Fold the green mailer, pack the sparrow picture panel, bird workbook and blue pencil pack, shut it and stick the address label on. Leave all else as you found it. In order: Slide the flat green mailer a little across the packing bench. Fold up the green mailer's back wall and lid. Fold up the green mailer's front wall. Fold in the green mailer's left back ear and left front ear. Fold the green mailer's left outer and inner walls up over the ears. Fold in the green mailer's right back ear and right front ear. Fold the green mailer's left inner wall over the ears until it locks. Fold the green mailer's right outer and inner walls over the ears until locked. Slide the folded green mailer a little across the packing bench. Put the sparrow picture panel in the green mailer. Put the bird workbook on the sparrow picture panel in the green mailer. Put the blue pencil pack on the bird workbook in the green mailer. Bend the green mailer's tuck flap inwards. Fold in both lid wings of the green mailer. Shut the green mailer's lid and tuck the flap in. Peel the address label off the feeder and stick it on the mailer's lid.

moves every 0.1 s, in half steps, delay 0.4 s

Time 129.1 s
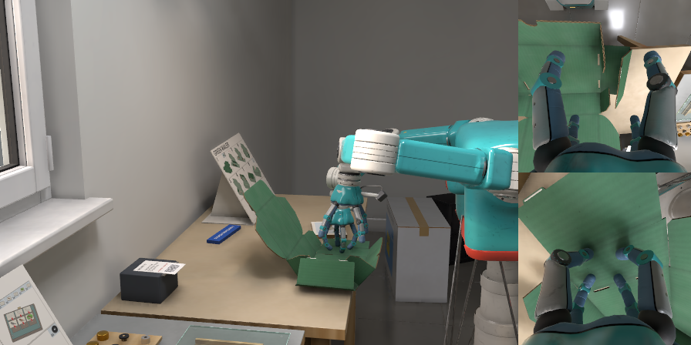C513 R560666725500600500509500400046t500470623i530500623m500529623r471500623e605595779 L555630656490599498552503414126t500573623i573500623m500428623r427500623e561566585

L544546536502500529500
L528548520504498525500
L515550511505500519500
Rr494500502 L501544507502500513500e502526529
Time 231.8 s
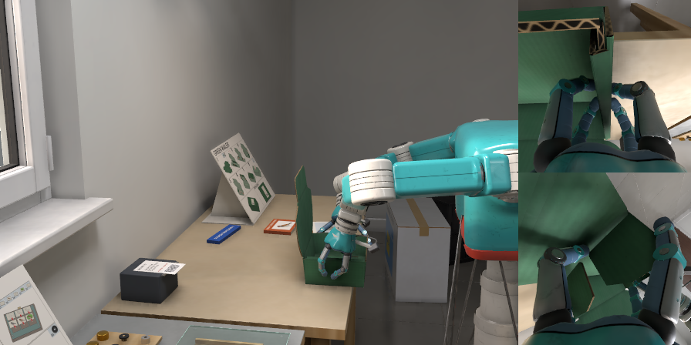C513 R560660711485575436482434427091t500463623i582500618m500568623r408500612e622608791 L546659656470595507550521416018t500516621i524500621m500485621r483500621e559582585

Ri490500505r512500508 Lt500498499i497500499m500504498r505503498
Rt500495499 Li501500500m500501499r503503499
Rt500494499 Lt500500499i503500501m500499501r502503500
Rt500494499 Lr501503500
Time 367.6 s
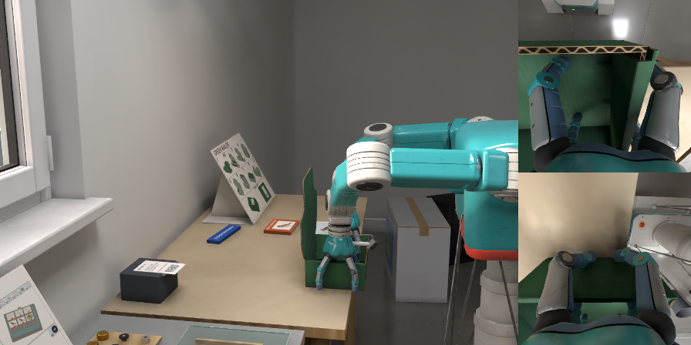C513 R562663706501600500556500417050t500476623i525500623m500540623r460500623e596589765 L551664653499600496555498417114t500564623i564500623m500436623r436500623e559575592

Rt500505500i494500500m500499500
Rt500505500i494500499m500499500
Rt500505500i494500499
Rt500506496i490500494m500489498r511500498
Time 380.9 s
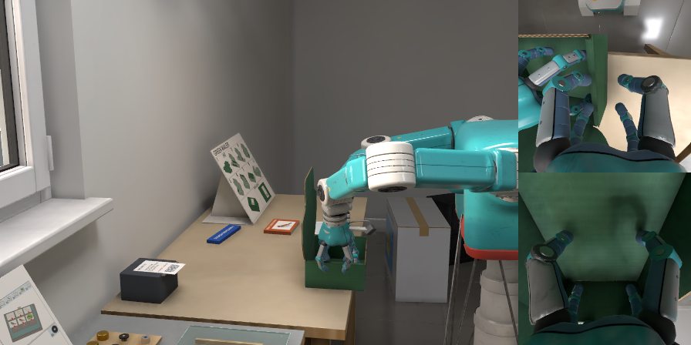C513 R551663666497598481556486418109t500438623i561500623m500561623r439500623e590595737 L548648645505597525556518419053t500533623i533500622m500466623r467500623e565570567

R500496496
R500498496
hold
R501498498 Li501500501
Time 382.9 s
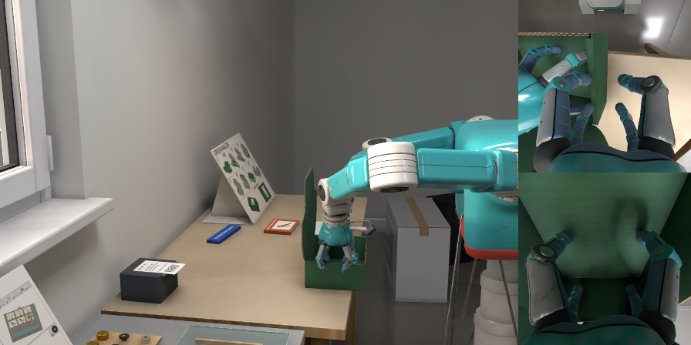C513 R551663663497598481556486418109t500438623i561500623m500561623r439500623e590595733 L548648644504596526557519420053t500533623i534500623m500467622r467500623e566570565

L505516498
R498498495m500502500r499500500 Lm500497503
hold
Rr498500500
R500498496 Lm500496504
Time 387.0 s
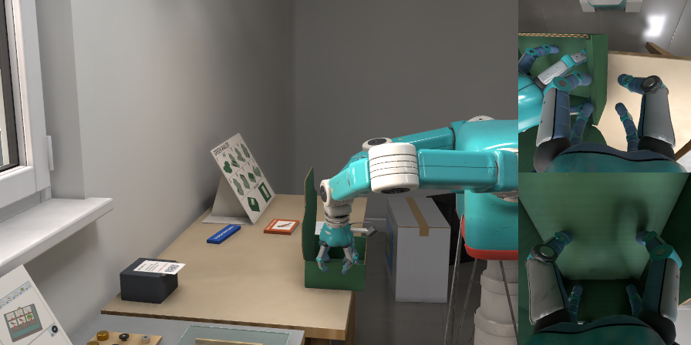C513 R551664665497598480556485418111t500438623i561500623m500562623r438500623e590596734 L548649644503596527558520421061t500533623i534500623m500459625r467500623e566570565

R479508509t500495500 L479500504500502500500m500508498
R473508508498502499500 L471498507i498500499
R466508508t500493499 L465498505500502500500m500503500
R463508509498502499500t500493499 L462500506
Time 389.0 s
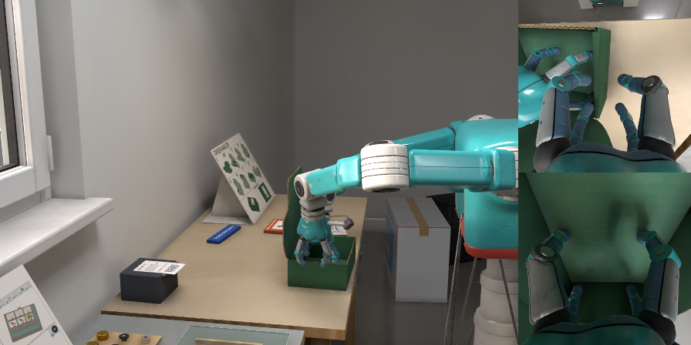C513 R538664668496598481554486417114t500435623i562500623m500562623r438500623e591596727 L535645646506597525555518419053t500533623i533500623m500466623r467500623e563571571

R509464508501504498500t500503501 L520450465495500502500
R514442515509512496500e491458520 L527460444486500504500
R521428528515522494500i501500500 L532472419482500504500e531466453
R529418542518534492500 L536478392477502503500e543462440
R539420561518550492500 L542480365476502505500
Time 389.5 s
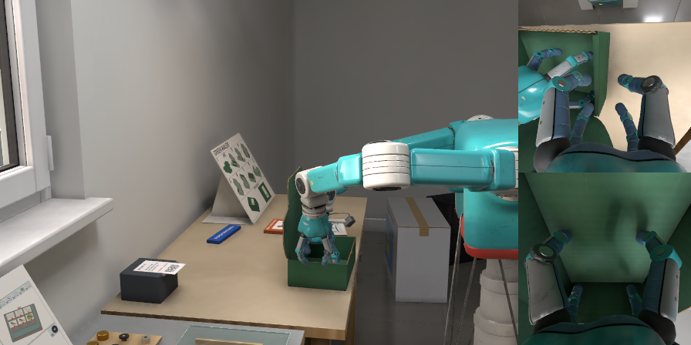C513 R538663669496598481554486417112t500437623i561500623m500562623r438500623e590596729 L536641645506597525555518419054t500533623i533500623m500466623r467500623e564569569

R549436580518564492500 L547486340477502503500
R549458599513570494500 L538490368483502502500
R541482615505570496500e526474609 L519496437490500501500
R531498628501570498500e535486612 L504498489
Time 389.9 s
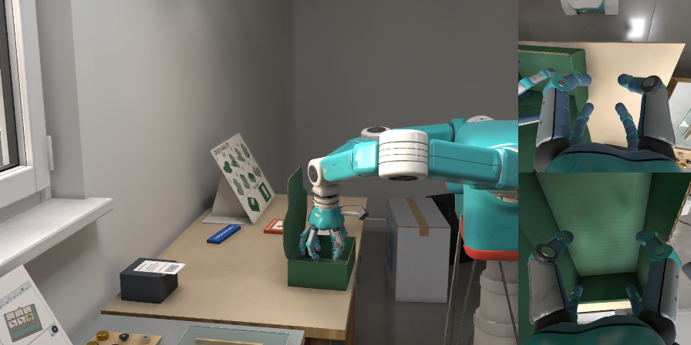C513 R542648675498600491538492408110t500439623i562500623m500562623r438500623e589585735 L542635627502599512555509417053t500533623i533500623m500466623r467500623e572561558

R524504631501572498500e547492612
R521504629501572498500
R518504630500570500500
R513504631500570500500
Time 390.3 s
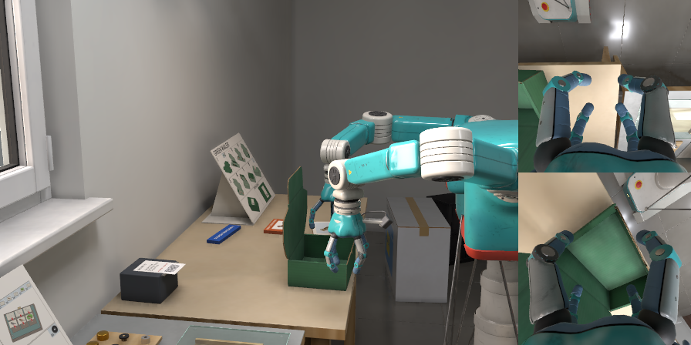C513 R552639696500600500488500401110t500439623i562500623m500562623r438500623e592576755 L549633601500600501554501416053t500533623i533500623m500466623r467500623e586558542

R508506631501570498500
R502506630501570498500e559492561
R497506631502570501500
R490504630502570501500
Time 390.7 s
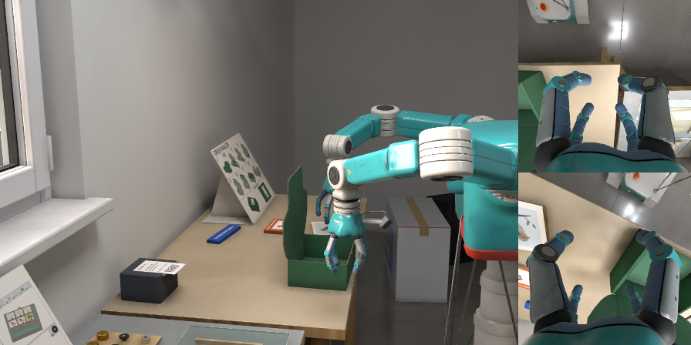C513 R557640725500600500438500421110t500439623i562500623m500562623r438500623e604575779 L548633601500600500554500416053t500533623i533500623m500466623r467500623e586559542

R487506628500570500500
R488504599500554500500
R495500545502524501500
hold
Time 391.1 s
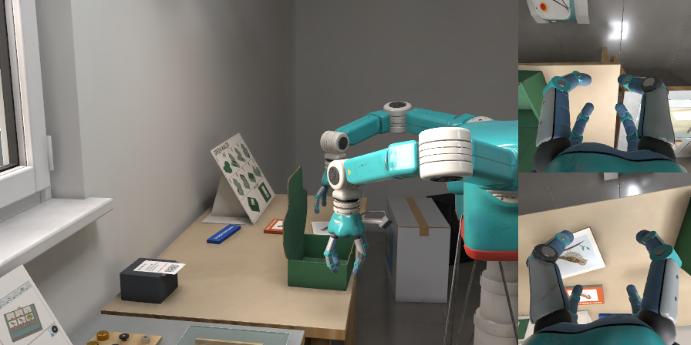C513 R558642754501600500407501464110t500439623i562500623m500562623r438500623e617574793 L548633601500600500554500416053t500533623i533500623m500466623r467500623e586559542

R501498498500500500500
hold
hold
Rt500499500i502500500r499500500
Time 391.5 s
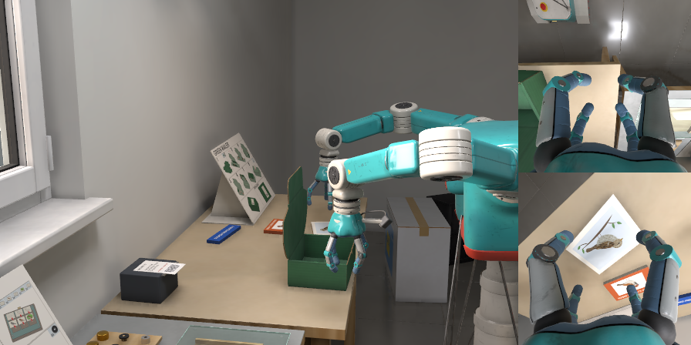C513 R556643775501600500400501502110t500439623i562500623m500562623r438500623e623575797 L548633601500600500554500416053t500533623i533500623m500466623r467500623e586559542

Rt500496500i508500498m500503501r493500499
R503496499t500492500i521500494m500507501r479500494
Rt500491500i528500489m500509500r471500488
Rt500493500i523500489m500507500
Ri514500492r486500492
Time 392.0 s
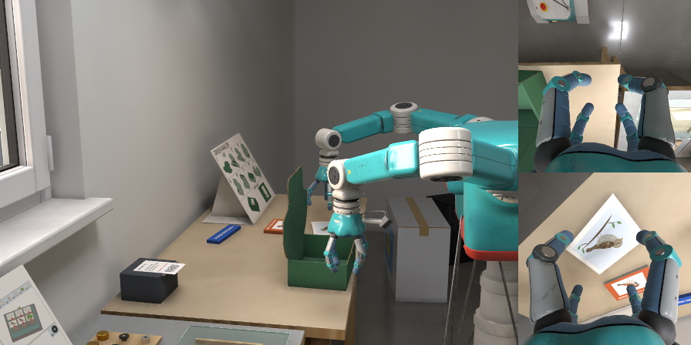C513 R556643775501600500400501502110t500439623i562500623m500562623r438500623e623575797 L548633601500600500554500416053t500533623i533500623m500466623r467500623e586559542

Ri507500494
Ri505500496r497500498
Rr497500498
R500522500t500502500m500496501
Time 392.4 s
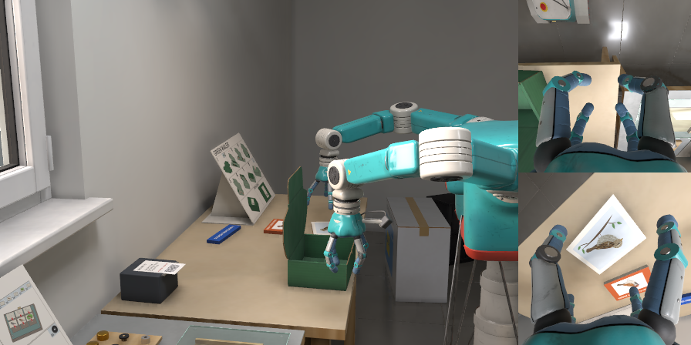C513 R556643775501600500400501502126t500429623i588500615m500571623r412500614e623575797 L548633601500600500554500416053t500533623i533500623m500466623r467500623e586559542

R500568500t500507502i498500502m500488503r501500501
R501592498t500502501i499500500m500496501r501500500e484542491
R503588499t500507502i497500503m500489503r502500502e489536491
R502564501t500497499i501500499m500505498r498500499
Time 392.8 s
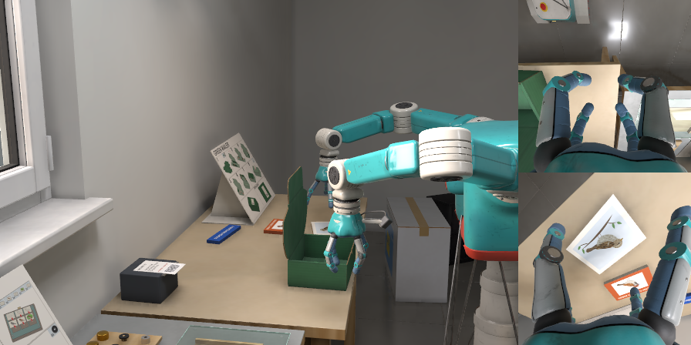C513 R556643775501600500400501502126t500428623i596500609m500573623r405500610e623575797 L548633601500600500554500416053t500533623i533500623m500466623r467500623e586559542

R503542499t500497498
R501520498
R502506501i502500498r499500499
R502500501m500502499
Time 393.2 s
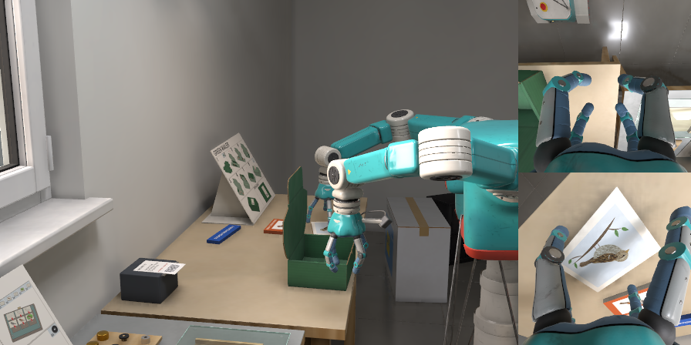C513 R556660775501600500400501502120t500432625i595500610m500565625r406500610e621583796 L548633601500600500554500416053t500533623i533500623m500466623r467500623e585558542

Rm500502499
hold
Rt500510500i502500498m500492500
R501500498t500513500m500488500
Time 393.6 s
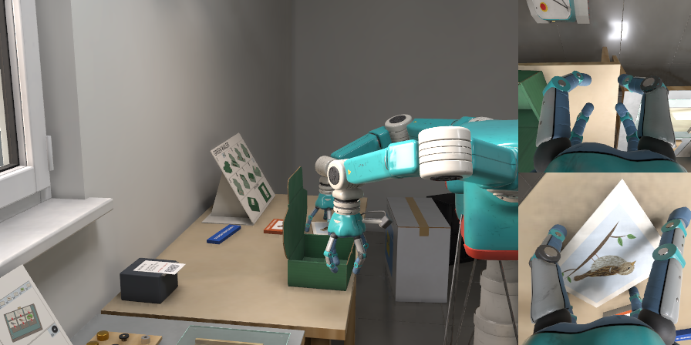C513 R556667775501600500400501502126t500429623i594500611m500569624r405500610e620586795 L548633601500600500554500416053t500533623i533500623m500466623r467500623e585558542

Rt500512500m500488500
Rt500502501m500494502r499500499
R502502501t500509502i499500500m500484503r501500501
Rt500516502i497500502m500474502r504500503
Rt500518501i495500504m500472501r506500505
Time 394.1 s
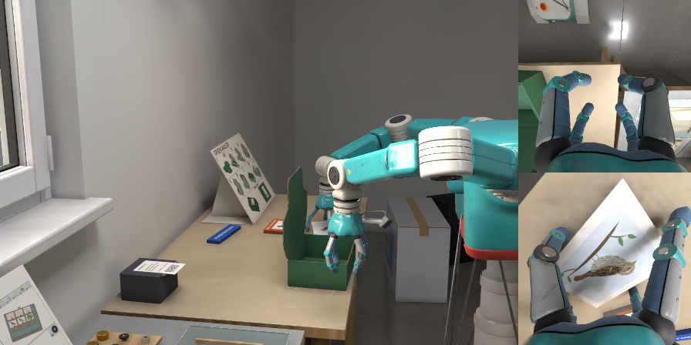C513 R556667775501600500400501502117t500435623i594500610m500566623r405500610e620586795 L548633601500600500554500416053t500533623i533500623m500466623r467500623e585558542

Rt500517500i496500503m500473499r506500505
Rt500517500i497500502m500472499r505500504
Rt500517500i498500501r505500503
hold
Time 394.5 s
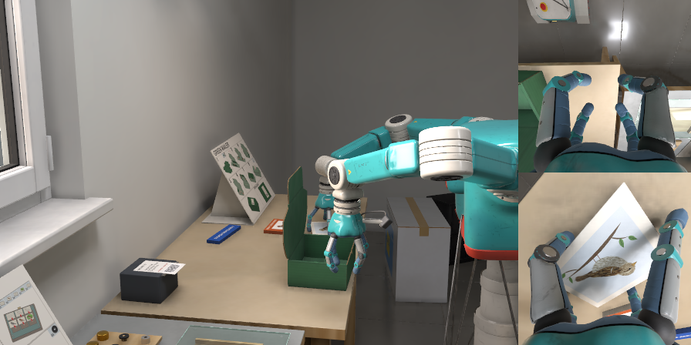C513 R556666775500600500400500502106t500441624i591500613m500560624r406500611e620586795 L549633601500600500554500416053t500533623i533500623m500466623r467500623e585558542

hold
R504492500r505500503
R504480500
R500456500r506500503
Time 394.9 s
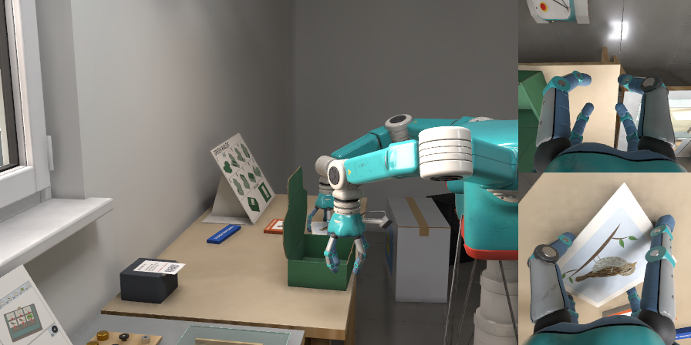C513 R556666775500600500400500502105t500442624i584500618m500560624r413500616e620586795 L548633601500600500554500416053t500533623i533500623m500466623r467500623e585558542

R501438498
R501428498
R502432501i502500499r505500502
R501456498
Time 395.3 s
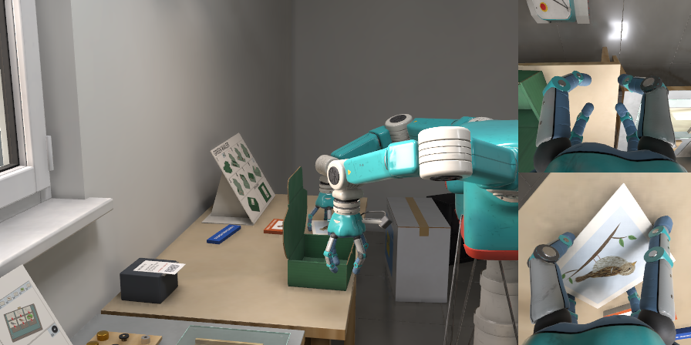C513 R556665775501600500400501502104t500442624i583500619m500559624r418500619e620585795 L548633601500600500554500416053t500533623i533500623m500466623r467500623e585559542

hold
hold
hold
hold
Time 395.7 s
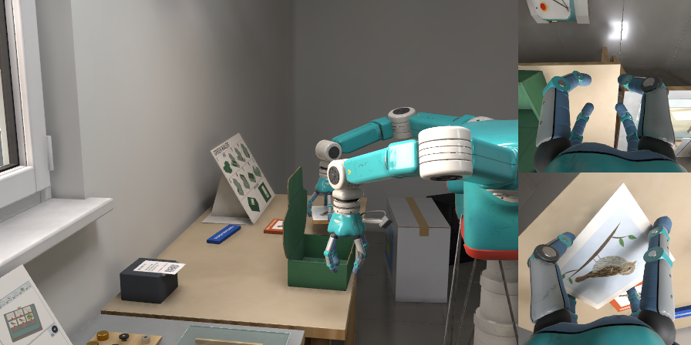C513 R556652775501600500400501502104t500441624i583500619m500559624r419500619e622579797 L548633601500600500554500416053t500533623i533500623m500466623r467500623e585558542

hold
R504496500
hold
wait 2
B504500505
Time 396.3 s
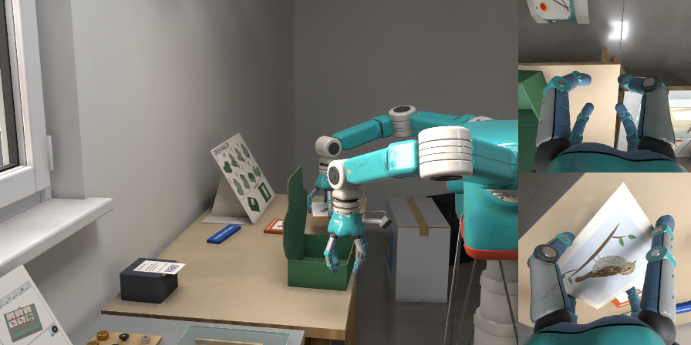C513 R556650775501600500400501502104t500441624i585500618m500559624r420500619e622578797 L548633601500600500554500416053t500533623i533500623m500466623r467500623e585558542

B515500518
R498498499 B528501538
R493500496 L497502498 B537502555
B538503559
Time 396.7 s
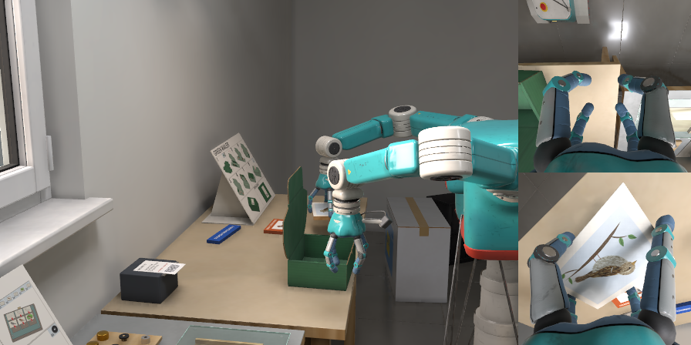C513 R556650775501600500400501502104t500441624i585500618m500559624r420500619e622578797 L548633601500600500554500416053t500533623i533500623m500466623r467500623e585558542

B532504546
B520506520
L503496502500500500500
R509494505 L505494503
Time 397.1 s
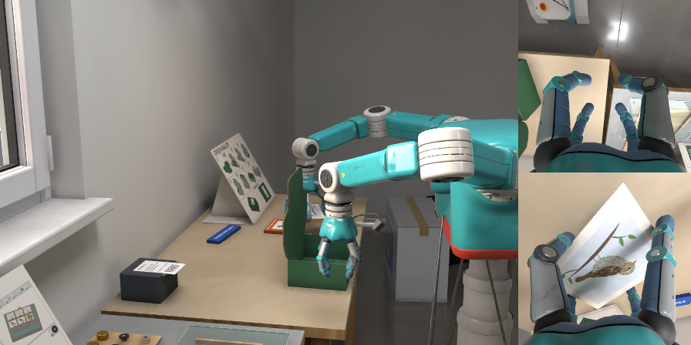C513 R532650765501600500400501491104t500441624i585500618m500559624r420500619e601578795 L543633592500600500563500422053t500533623i533500623m500466623r467500623e585559539

hold
hold
L500498500
hold
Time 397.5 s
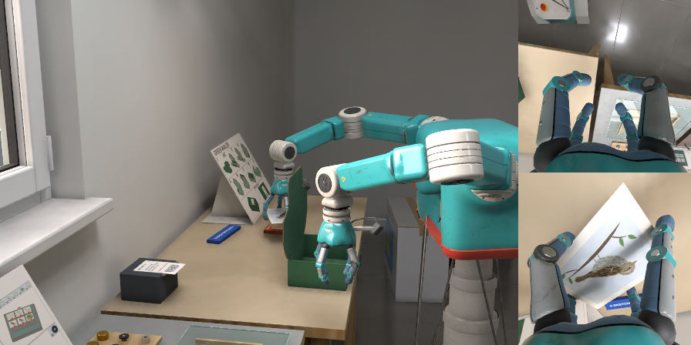C513 R519650759501600500401501485104t500441624i585500618m500559624r420500619e580578792 L541633587500600500568500426053t500533623i533500623m500466623r467500623e588559535

R504494500
hold
hold
hold
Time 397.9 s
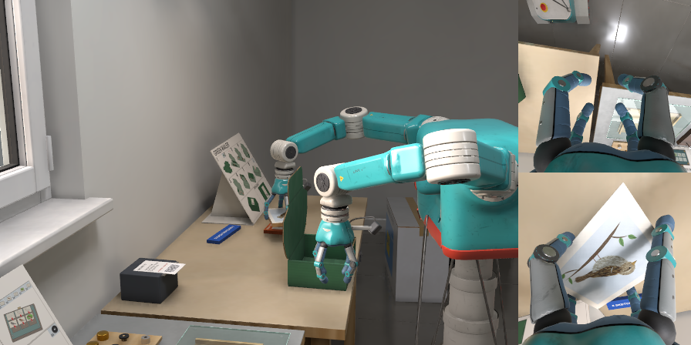C513 R519650759501600500401501485104t500441624i585500618m500559624r420500619e581578792 L540633587500600500567500426053t500533623i533500623m500466623r467500623e587559535

R555480529500504500500 B500500500
R604468552500510500500
R608466545499512502500
R585472516500512500500
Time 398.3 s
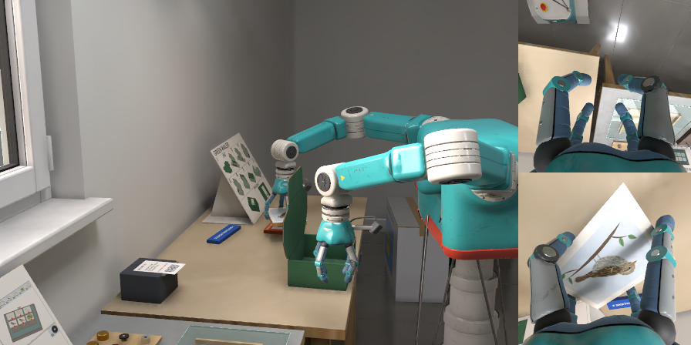C513 R519650759501600500401501485104t500441624i585500618m500559624r420500619e581578792 L541633587500600500567500426053t500533623i533500623m500466623r467500623e587558535

R571478476501512498500
R565482443500512500500
R566482409500510500500e485488489
R565484381500510500500e460496477
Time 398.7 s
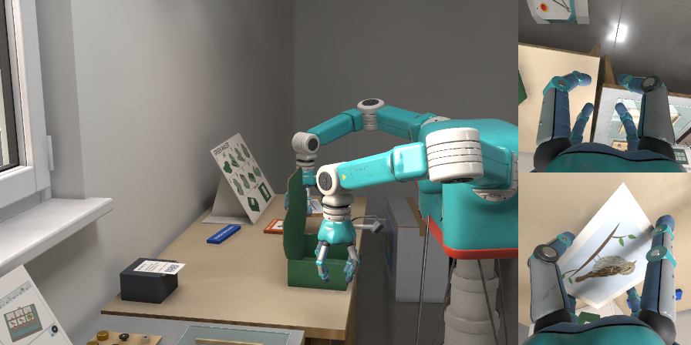C513 R538644767500600500400500492104t500441624i585500618m500559624r420500619e595573803 L541633587500600500567500426053t500533623i533500623m500466623r467500623e587558535

R560486366500512500500e435506461
R555488359498512499500e414510440
R549490360498512499500e405508421
R539494366500512500500
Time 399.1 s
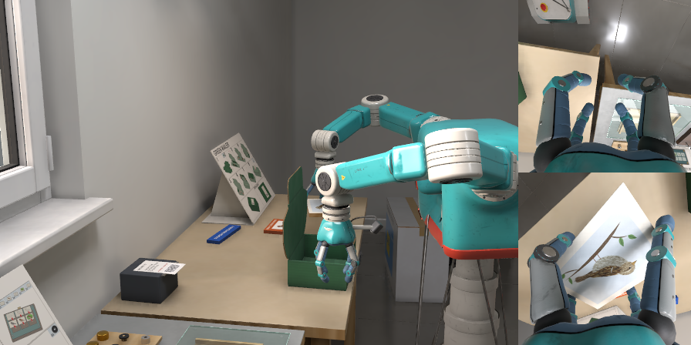C513 R552641751500600500400500500104t500441624i585500618m500559624r420500619e599569805 L541633587500600500567500426053t500533623i533500623m500466623r467500623e587558535

R521496378500512500500
R501496388498512499500
R477498390498512499500
R455500389500512500500
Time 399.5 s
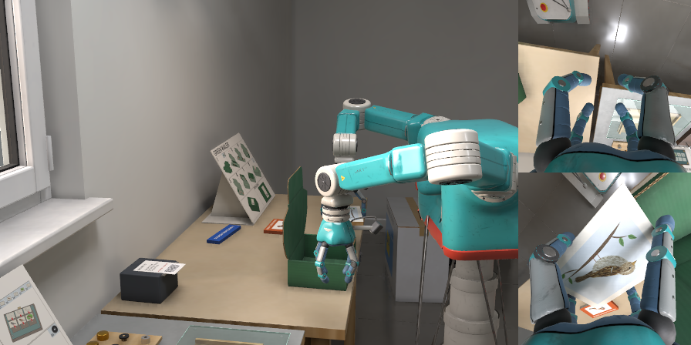C513 R563639720500600500400500509104t500441624i585500618m500559624r420500619e581571792 L541633587500600500567500426053t500533623i533500623m500466623r467500623e587559535

R435502387500512500500
R429502393497510501500
R456500436
R486496480
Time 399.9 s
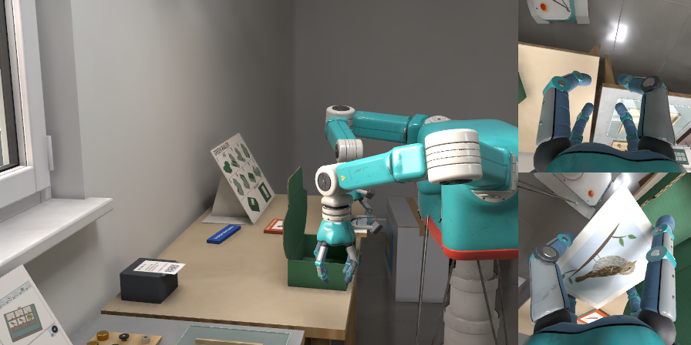C513 R560640695500600501402500518104t500441624i585500618m500559624r420500619e565574769 L541633587500600500567500426053t500533623i533500623m500466623r467500623e587559535

R499496502499500502500
R501496503
hold
hold
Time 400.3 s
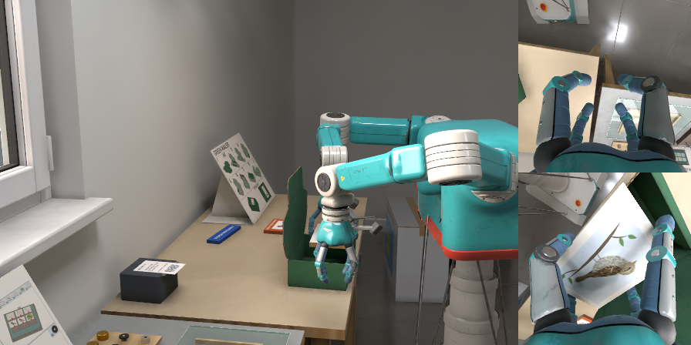C513 R549641677501600500403501524104t500441624i585500618m500559624r420500619e558577748 L541633587500600500567500426053t500533623i533500623m500466623r467500623e587559535

hold
R500496500
hold
R502496501
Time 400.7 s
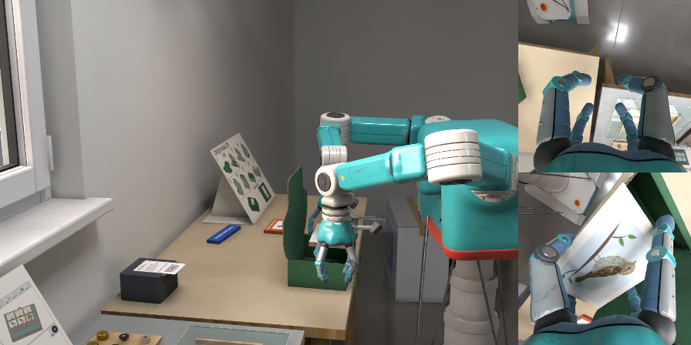C513 R549640677500600500403500524104t500441624i585500618m500559624r420500619e558577748 L541633587500600500567500426053t500533623i533500623m500466623r467500623e587559535

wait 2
R477522503500502500500
R457548508
R468568505e499536493
R490578501e500540491
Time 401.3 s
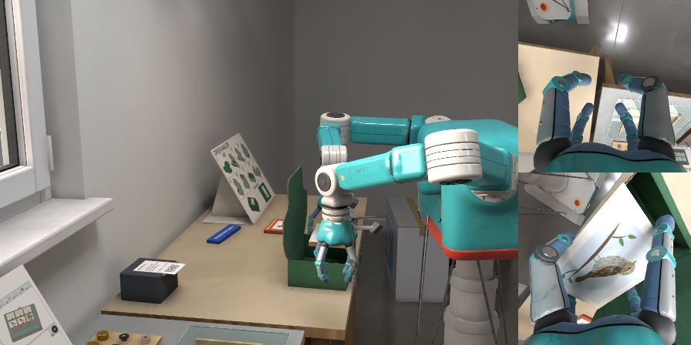C513 R549640678500600500403500524104t500441624i585500618m500559624r420500619e558577748 L541633587500600500567500426053t500533623i533500623m500466623r467500623e587559535

R503574499
R502562501
R500544500
R500528500
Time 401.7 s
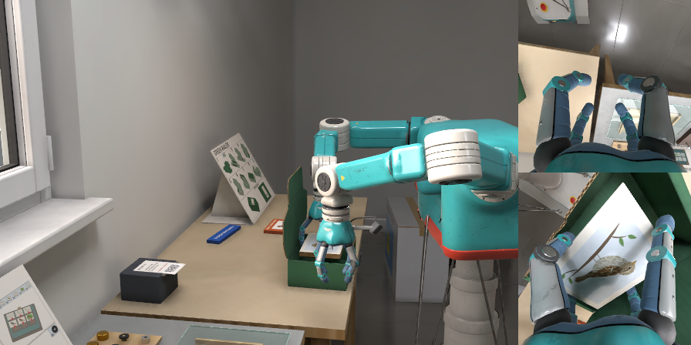C513 R542650679500600500403500525104t500441624i585500618m500559624r420500619e558582748 L541633587500600500567500426053t500533623i533500623m500466623r467500623e587559535

R503512499
hold
hold
Rt500513501m500480501r503500502
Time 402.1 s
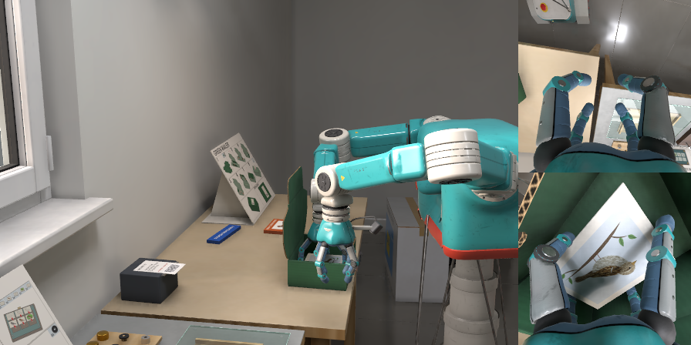C513 R542665679500600500403500525104t500441624i585500618m500559624r420500619e558590746 L541633587500600500567500426053t500533623i533500623m500466623r467500623e587559535

Rt500505501m500493501r501500501
Rt500499500m500501500r501500500
Rt500498500m500502500r501500500
Rt500497500m500503500
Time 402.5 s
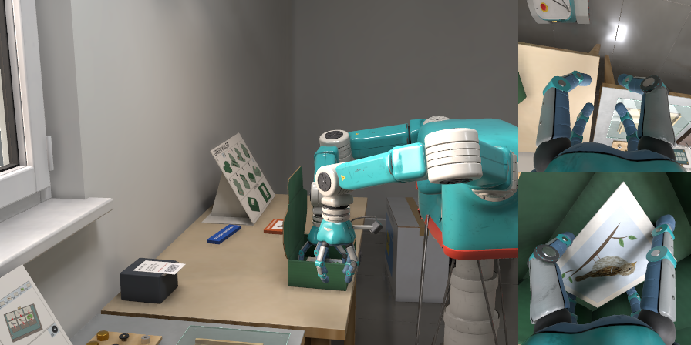C513 R542666679500600500403500525104t500441624i585500618m500559624r420500619e558591746 L541633587500600500567500426053t500533623i533500623m500466623r467500623e587558535

Rt500496500m500504500
Rt500494500i505500496m500507500r495500497
Rt500493499i508500494m500507500r491500495
Rt500493499i506500495m500506500r485500490
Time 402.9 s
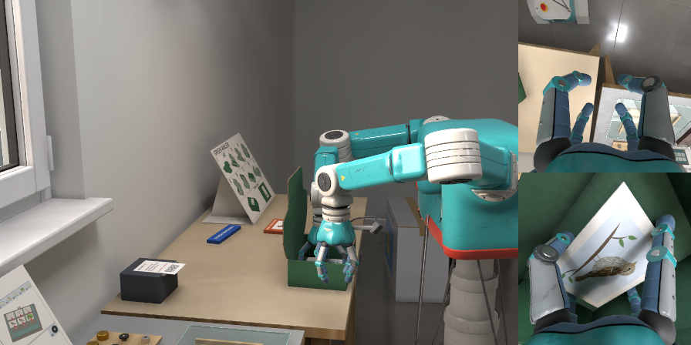C513 R542666679500600500403500525108t500439624i585500618m500560623r419500619e558591746 L541633587500600500567500426053t500533623i533500623m500466623r467500623e587559535

Rt500495499m500505499r489500493
Rt500498500i507500494r492500494
R502496501t500505501i505500496m500493501r498500498
R502492501t500512503i499500500m500484503r503500502
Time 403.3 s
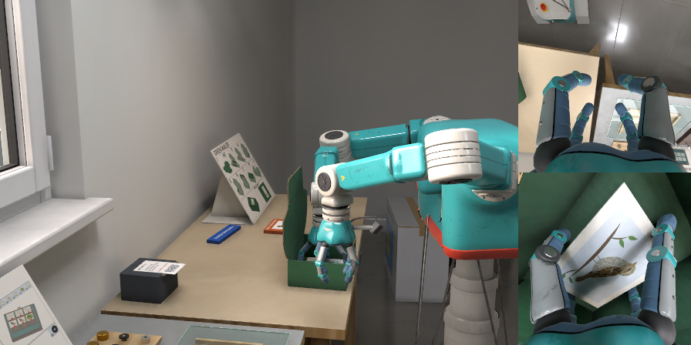C513 R542666679500600500403500525119t500434624i587500616m500566624r416500617e558592746 L541633587500600500567500426053t500533623i533500623m500466623r467500623e587559535

R500484500t500517503i495500504m500476503r505500504
R502472501t500511502i495500504m500484502r505500504
R502450501t500503500i495500504m500496500r505500504
R503430499t500495498i494500504m500508498r505500504
